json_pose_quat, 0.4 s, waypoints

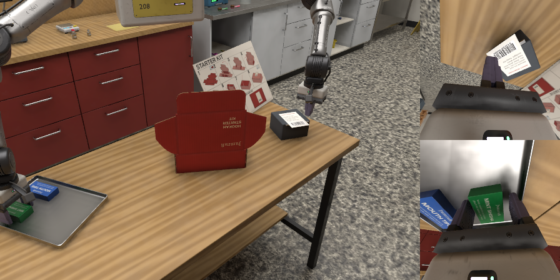R 443 -549 25, 0 0 -100, 78 -62 0, 69. L 352 473 139, 0 0 -100, -78 -63 0, 0. Base. Camera 1335 -241 740, -80 26 -53, 31 95 0
{"right": {"position": [0.443, -0.549, 0.025], "rotation": [0.000, 0.901, 0.433, -0.002], "gripper": 0.069}, "left": {"position": [0.352, 0.473, 0.139], "rotation": [0.000, 0.903, -0.429, 0.001], "gripper": 0.000}, "base": [0.000, 0.000, 0.000]}

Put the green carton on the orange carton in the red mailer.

{"right": {"position": [0.442, -0.549, 0.021], "rotation": [0.001, 0.901, 0.433, -0.001], "gripper": 0.029}}
